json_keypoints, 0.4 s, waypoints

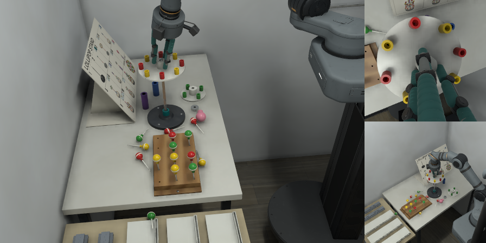R 663 -43 260, 22 -22 -95, 56 -77 30, 35. Base. Camera 512 1086 906, 6 -77 -63, -100 -4 -4
{"arm": {"points": [637.1, -17.0, 374.1, 647.5, -21.9, 251.5, 678.5, -64.4, 268.3]}, "base": [0.0, 0.0, 0.000]}

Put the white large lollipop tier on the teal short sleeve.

{"arm": {"points": [635.9, -4.4, 252.5, 650.2, -23.3, 132.3, 677.7, -59.6, 151.5]}}
